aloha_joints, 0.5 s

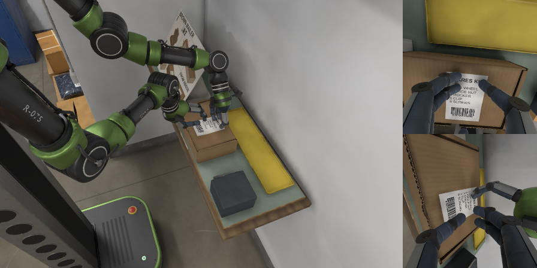R joints -43 6 79 -6 -78 43, 507 59 146, 75 0 -66, 66 1 75, 13, tips 0 -16 146, 12 14 146, -12 15 146. L joints -11 25 49 42 -71 88, 589 55 110, 0 0 -100, 0 -100 0, 29, tips 0 24 146, 12 -23 146, -12 -23 146. Torso joints 841. Base. Camera 250 -566 885, 25 58 -77, 93 -37 2
[-0.185, 0.445, 0.857, 0.732, -1.242, 1.531, 0.23, 0.000, 0.024, 0.146, 0.012, -0.023, 0.146, -0.012, -0.023, 0.146, -0.744, 0.103, 1.377, -0.112, -1.368, 0.756, 0.10, 0.000, -0.016, 0.146, 0.012, 0.014, 0.146, -0.012, 0.015, 0.146, 0.841, 0.000, 0.000, 0.000]

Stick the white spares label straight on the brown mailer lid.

[-0.185, 0.450, 0.835, 0.733, -1.235, 1.525, 0.28, 0.000, 0.028, 0.147, 0.012, -0.027, 0.148, -0.012, -0.023, 0.146, -0.668, 0.210, 1.176, -0.054, -1.316, 0.684, 0.11, 0.000, -0.016, 0.145, 0.012, 0.014, 0.147, -0.012, 0.014, 0.147, 0.841, 0.000, 0.000, 0.000]
